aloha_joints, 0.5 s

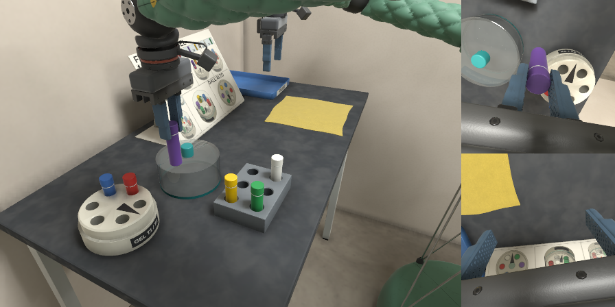R joints 103 25 -86 96 -78 98 -108, 760 26 229, 0 0 -100, 0 100 0, 110. L joints -43 134 36 86 122 -78 16, 839 464 211, -1 -1 -100, 10 99 -1, 25. Torso joints 549. Base. Camera 541 895 474, 32 -78 -53, -93 -37 -3
[-0.753, 2.337, 0.633, 1.509, 2.134, -1.357, 0.278, 0.23, 1.793, 0.432, -1.493, 1.670, -1.359, 1.715, -1.879, 1.00, 0.549, 0.000, 0.000, 0.000]

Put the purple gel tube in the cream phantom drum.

[-0.901, 2.382, 0.662, 1.163, 2.161, -1.412, 0.032, 0.20, 1.793, 0.432, -1.493, 1.671, -1.359, 1.715, -1.879, 1.00, 0.549, 0.000, 0.000, 0.000]
